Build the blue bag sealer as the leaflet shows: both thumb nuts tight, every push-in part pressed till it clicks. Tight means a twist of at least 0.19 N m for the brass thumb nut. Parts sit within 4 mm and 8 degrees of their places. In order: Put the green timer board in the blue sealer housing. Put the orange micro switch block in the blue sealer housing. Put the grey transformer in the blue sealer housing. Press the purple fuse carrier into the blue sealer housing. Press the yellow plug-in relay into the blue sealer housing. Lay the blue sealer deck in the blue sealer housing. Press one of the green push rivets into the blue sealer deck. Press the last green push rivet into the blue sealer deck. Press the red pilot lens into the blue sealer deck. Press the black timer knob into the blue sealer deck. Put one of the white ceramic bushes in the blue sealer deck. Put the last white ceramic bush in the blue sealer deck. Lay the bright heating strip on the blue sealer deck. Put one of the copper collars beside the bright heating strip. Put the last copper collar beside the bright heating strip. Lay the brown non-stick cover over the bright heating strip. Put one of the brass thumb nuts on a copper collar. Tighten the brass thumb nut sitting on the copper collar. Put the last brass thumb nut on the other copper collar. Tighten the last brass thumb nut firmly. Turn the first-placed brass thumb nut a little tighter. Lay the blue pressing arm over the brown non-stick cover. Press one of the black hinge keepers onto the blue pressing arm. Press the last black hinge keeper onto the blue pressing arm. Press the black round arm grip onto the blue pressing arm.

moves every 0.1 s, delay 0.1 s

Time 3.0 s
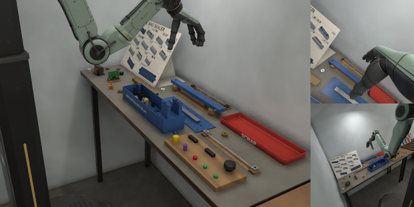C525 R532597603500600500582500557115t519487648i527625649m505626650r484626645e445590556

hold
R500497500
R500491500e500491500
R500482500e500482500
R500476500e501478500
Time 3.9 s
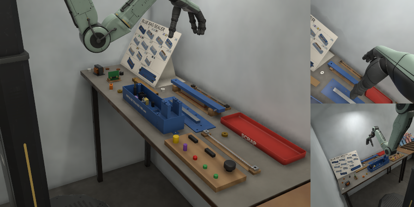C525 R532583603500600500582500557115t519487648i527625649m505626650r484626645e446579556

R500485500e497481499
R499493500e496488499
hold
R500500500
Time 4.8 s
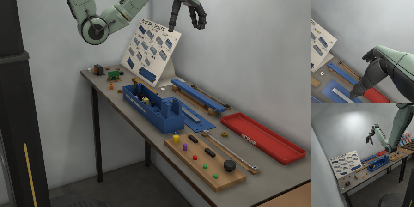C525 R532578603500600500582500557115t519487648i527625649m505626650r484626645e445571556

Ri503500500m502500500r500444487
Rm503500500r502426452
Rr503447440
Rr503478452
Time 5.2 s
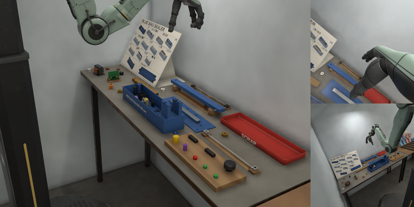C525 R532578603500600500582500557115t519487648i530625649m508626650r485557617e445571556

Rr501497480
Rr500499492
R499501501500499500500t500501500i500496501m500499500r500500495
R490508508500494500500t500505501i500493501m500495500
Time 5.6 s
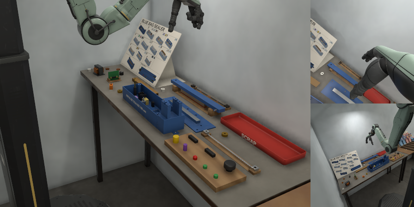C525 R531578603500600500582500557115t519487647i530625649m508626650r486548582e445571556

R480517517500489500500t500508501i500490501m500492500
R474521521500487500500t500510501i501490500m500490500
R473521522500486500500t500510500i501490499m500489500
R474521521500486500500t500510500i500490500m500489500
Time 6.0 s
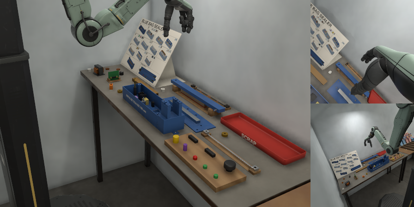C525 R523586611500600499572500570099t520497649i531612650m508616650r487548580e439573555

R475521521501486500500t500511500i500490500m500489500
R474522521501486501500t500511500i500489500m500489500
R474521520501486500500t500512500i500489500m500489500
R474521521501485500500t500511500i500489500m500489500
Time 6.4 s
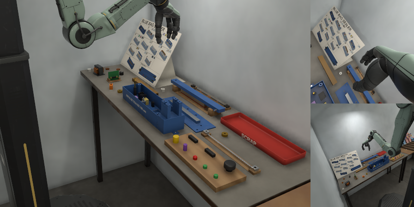C525 R511595620500600499555501584072t520510649i531599650m508602650r487548580e432574553

R474521521500485500500t500510500i500489500m500489500
R475521521500486500500t500510500i500489500m500489500
R475521521501486501500t500509500i500489500m500488500
R475521521501486501500t500509500i500489500m500488500
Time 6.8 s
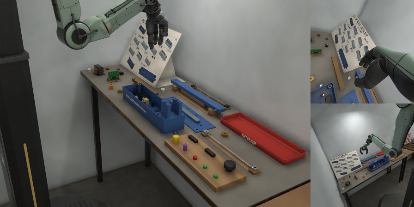C525 R499605629501600499535501594046t520522649i531586650m508589650r487548580e428575552

R474521521501486500500t500510500i500494500m500489500
R474521521501486500500t500510500i500494500m500495500
R474521521501486501500t500505500m500495500
R475521521500486500500t500507498i499493498m500495498r500501499
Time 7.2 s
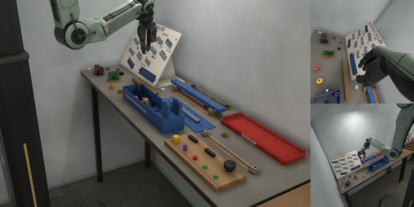C525 R488614639500600500513500599024t520534649i531576650m508577650r487548580e426575552

R475521521500486500500t499500500i500499500m500499500r500501500
R475520521501486501500t500502500m500499500
R475520521501486501500t501510498i500496499m500495499r500500499
R475520521501486500500t500500501i500501500m500500501r500499500
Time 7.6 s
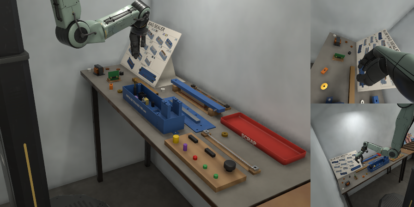C525 R476624648500600499491501600019t519536649i531574650m508575650r487549579e427575555

R474521521501486500500t500500501m500501500
R475521521501486500500t499496501r500500501
R475520521501486500500
R475520521501486501500
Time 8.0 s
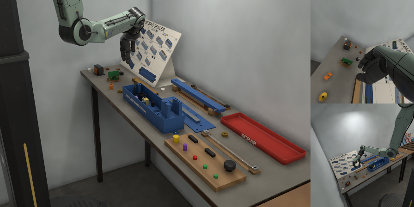C525 R465633657501600500470501595017t519538649i531574650m508574649r487548580e428574560

R475520521500486501500
R478518519500488500500
R481515517501490500500
R486511512501492500500
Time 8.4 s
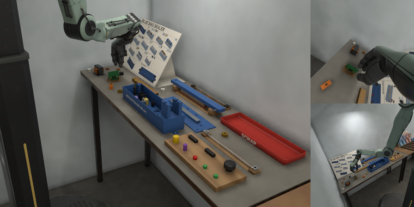C525 R454642666500600499451501587018t519538649i531575650m508574649r487549580e431572568

R492506507501495500500
R497502503
hold
hold
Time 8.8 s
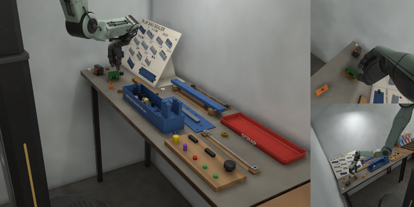C525 R451645669501600500446500584018t519538649i531575650m508574649r487549580e432571572

hold
hold
R493508497500502501500
R487515494499504501500
R490516495
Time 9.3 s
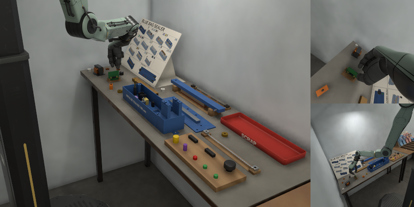C525 R450646669500600500447500585018t519538648i531575650m508574649r487549580e431571571

R497513499t500501500i500499500m500499500
R499510500t500505500i500495500m500496500
R500506500
Rt500504500i500495500m500496500
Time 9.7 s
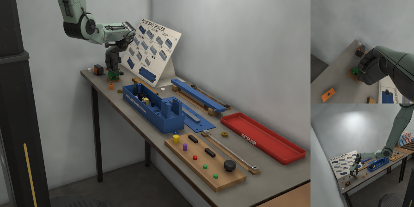C525 R447652667499600499449500586015t519539649i531573650m508573649r487549580e430572570

R500500500t500504500i500495500m500496500
R500500500t500504500i500495500m500496500
Rt500504500i500495500m500496500
Rt500504500i500495500m500496500
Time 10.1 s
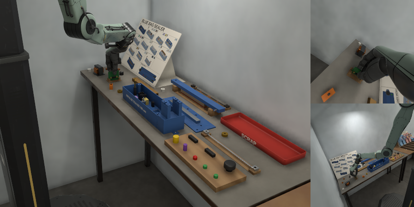C525 R447653667499600499449500586004t520545649i531567650m508568650r487549580e430571570

Rt500499500i500499500m500496500
Rt500504499i499497499m500499500
Rt501514495i498493497m499496497r500500497
Rt502524490i497489495m499492495r500500496
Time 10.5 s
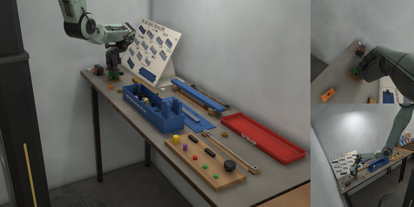C525 R447653667499600499449500586001t520545649i531565650m508565650r487549580e430571570

Rt503525490i497487495m499490495
Rr500500497
Ri498487495m499490495r500500497
R500499500r500500497
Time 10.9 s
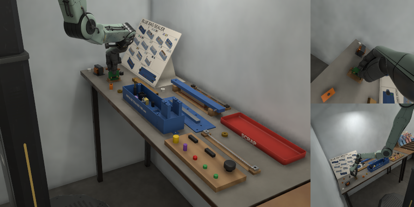C525 R447653667499600499449500586000t519548648i530564650m508564649r487549576e430571570

R500494500r500500497
R500487499r500501497
R501480497
R503475494r500501497
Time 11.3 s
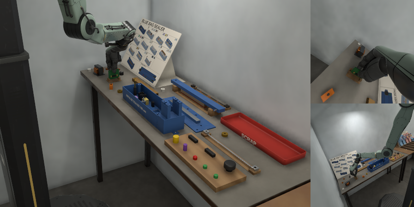C525 R447650667500600500449500586000t520548648i531564650m507564649r487549572e430572570

R511477481500500500500
R519482467
R523485459501501501500m500490495r500501498
R524485457
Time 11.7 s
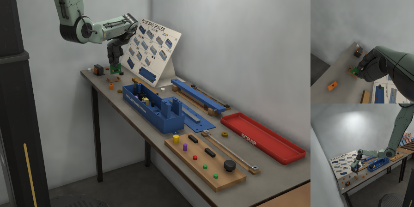C525 R452640659500600500449500586000t519548648i531564650m507564649r487550569e428574562

R524486457
R524486457
R524486457
R525486457499500500500
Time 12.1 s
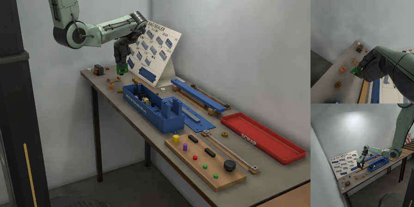C525 R462633640499600502450498586000t520548648i531564650m508564649r487551567e425575552

R525486457
R525487457500500500500
R525490457
R524494457
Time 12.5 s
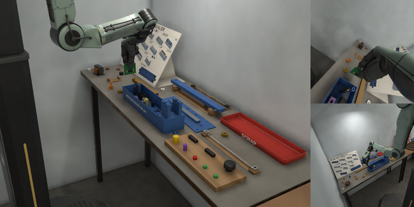C525 R473627621499600503450497587000t520548648i531564650m508564649r487551567e423576548

R524502457
R525509457499500501500
R525515457
R524519459499500500500
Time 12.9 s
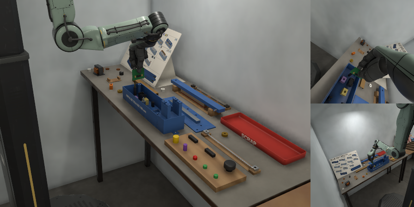C525 R484627602498600504450496587000t520548648i531564650m508564649r487551567e424575547

R521522464
R516524471
R510525483
R503525494i496487494r500501500
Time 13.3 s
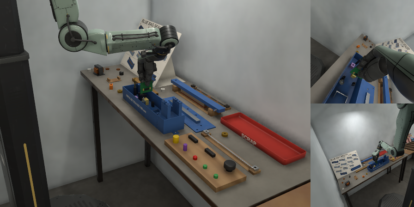C525 R493636587497600504450495587000t520548648i531564650m508565649r487551567e430575546

R500519500
R500512501
hold
hold
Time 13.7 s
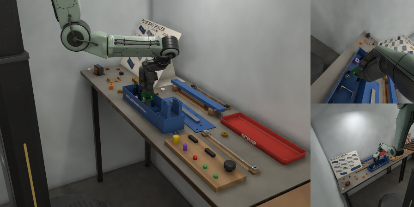C525 R494645585498600503450496587000t519548648i530564650m508564649r487552567e431575547

R500500499
hold
hold
hold
R499503501500499500500
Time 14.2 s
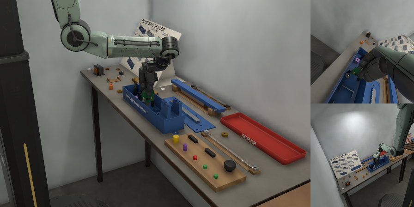C525 R494645585498600503450496587000t519548648i530564650m508564649r487552567e431575546

R498506501500498499500
R498506500500498499500
R499505500
R499505500
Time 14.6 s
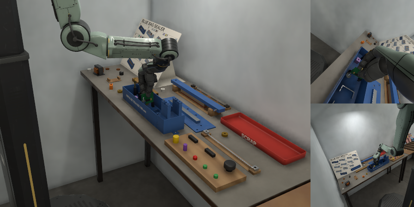C525 R493647585499600503448497585000t519548648i530564650m508564649r487552567e431575547

R499505500
R499505500
hold
hold
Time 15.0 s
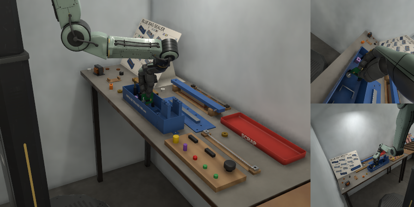C525 R494647586499600503448497585000t519548648i530563649m508565649r487552567e432575547

hold
hold
R498503499
R498501499
R499499499
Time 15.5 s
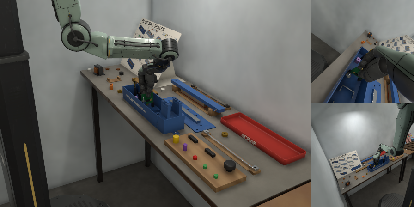C525 R493647586499600503448497585000t519548648i530563650m508565649r487552567e432575547

R499498500
R500498500
hold
hold
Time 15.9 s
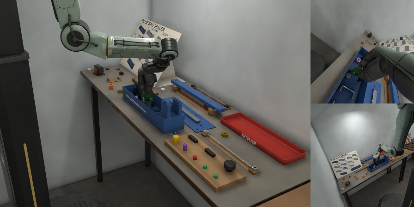C525 R493647585499600503448497585000t519548648i530563650m508565649r487552567e431575547

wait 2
R500500500503503500500
R499501500505506501500
R499501500505506501500
R500501500503504500500
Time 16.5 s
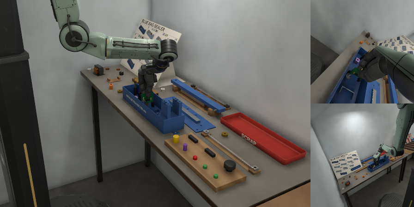C525 R493647586498600507452493587000t519548648i530563650m508565649r487552567e430575546

R500502500
R500504500
R499505500501500500500
R499506500
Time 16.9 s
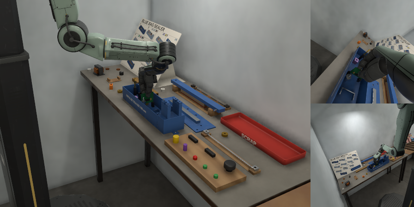C525 R493647586498599510455490589000t519548648i530563650m508565649r487552567e429575546

hold
R499506500499500500500
hold
hold
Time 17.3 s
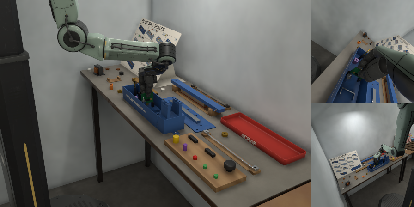C525 R493647586499599511455490589000t519548648i530563650m508565649r487552567e429575546

hold
R499504500i498488495m499489494
R499502500
R499500500
R499499500
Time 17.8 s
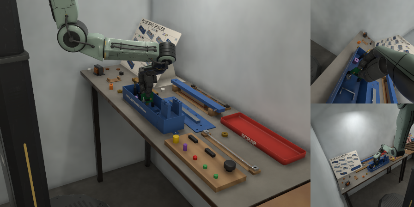C525 R493647586499599510455490589000t519548648i531563650m507565649r487552567e429575546

R500499500
R500499500
hold
hold
hold
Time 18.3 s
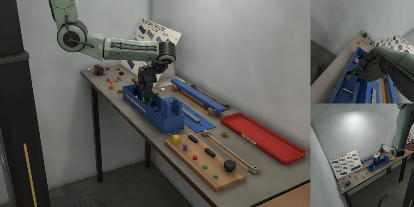C525 R493646586499599510455490589000t519548648i531563650m507565649r487552567e429575546

R501500499501500501500
R501500498501500502500
R501499498
R501500499500500501500
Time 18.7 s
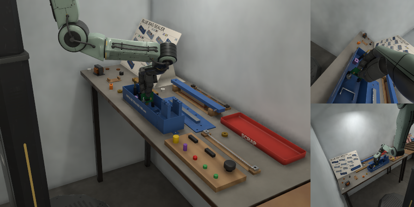C525 R493646585497599511455489589000t519548648i531563650m507565649r487552567e430575546

R501502500500500501500
R500503500
R500503500
R501503500
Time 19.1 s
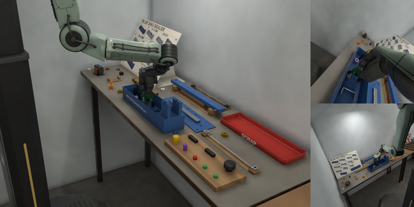C525 R493647585496599511455488589000t519548648i531563650m507565649r487552567e431575546

R501502500
R500501500
hold
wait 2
R500504500
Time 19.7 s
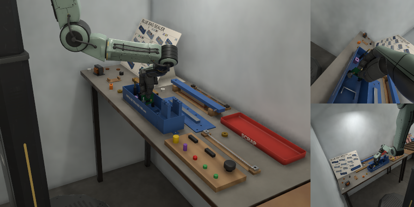C525 R494648585496599511455488589000t519548648i531563650m507565649r487552567e431575546

R500509500
R500511500
R500510500
R500506500
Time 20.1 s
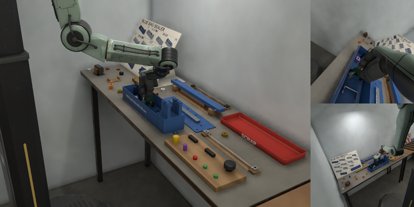C525 R494651585496599511455488589000t519548648i531563650m507565649r487552567e432575546

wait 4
Rt502512496i498494498m500494497
Rt499500500i500499500m500499500
Rt500499500i500501500m500501500
hold
Rt500500499i500501499m500501499
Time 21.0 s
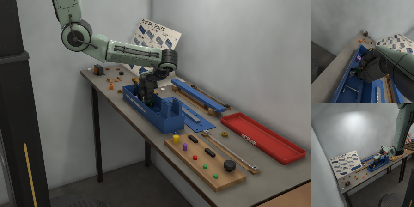C525 R494653585496599511455488589000t519546648i531565650m508566650r487552567e433575546

Rt500499500
Rt500495500i500505500m500505500r500500501
Rt500492500i500509500m500507500r500498505
Rt500494500i499508500r500497508
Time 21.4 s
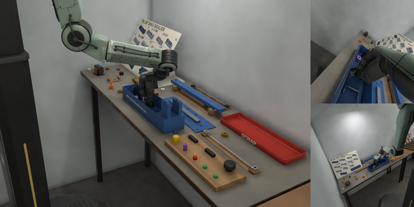C525 R494653585496599511455488589004t519545648i531566649m508568649r487552567e433575546

Ri500504500m500503500r500497508
R500493500r500499507
R500480500
R499472500i500499500r500500503
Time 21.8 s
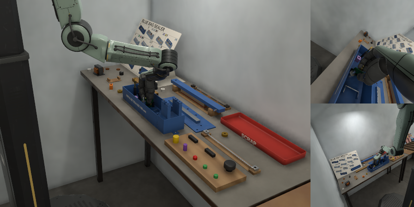C525 R494652585496599511455488589016t519539648i531574650m508574649r487548577e432575546

R500473500
R500480500
R500487500
R500493500
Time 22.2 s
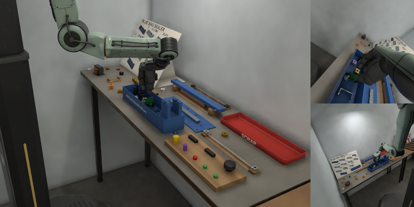C525 R494641585496599511455489589016t519538648i531573650m508574649r487548579e430575546

hold
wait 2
Rt500499501i499503501m501499500
Rt500488503i499516504m500492495
Rt500470503i495534503m499479472
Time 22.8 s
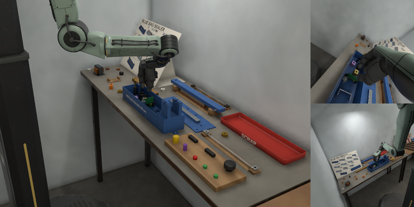C525 R494639585496599511455488589016t519538648i531573650m508574649r487548579e429575545

Rt501460500i492543499m499481454
Rt501461496i493536495m500490455
Rt501474496i493520495m501499469
Rm501500485
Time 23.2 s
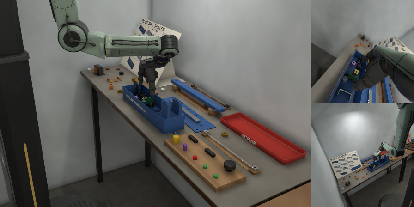C525 R494639585496599511455488589066t520500650i524617651m507552605r487548579e429575545

hold
hold
R493490509500501500500t500507501i500492501m500500499
R487482518499503500500t500511501i500488501
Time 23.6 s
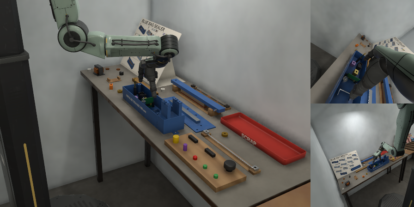C525 R494639585496599511455488589083t520487647i520625648m508552590r487548579e429575545

R483486523499504500500t500513501i500487501
R480493526499505500500t499511500i499489500
R480496527499505499500t499511500i499490500
R480497527499505499500t500511500i500489500
